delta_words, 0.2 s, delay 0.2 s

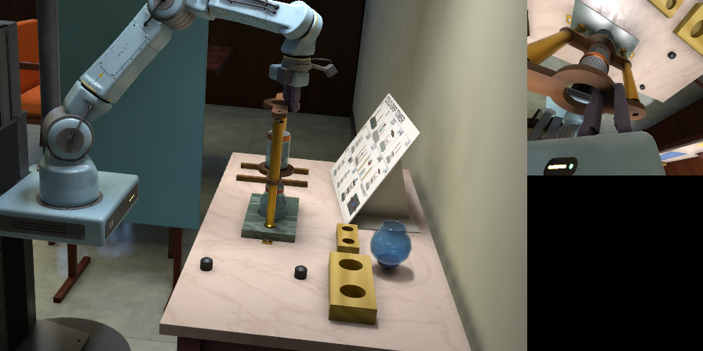R 98 389 1542, 0 100 0, 59 0 -81, 16. Camera 702, 3 35 94, 100 -7 0

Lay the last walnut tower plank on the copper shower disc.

R down 12 close 9
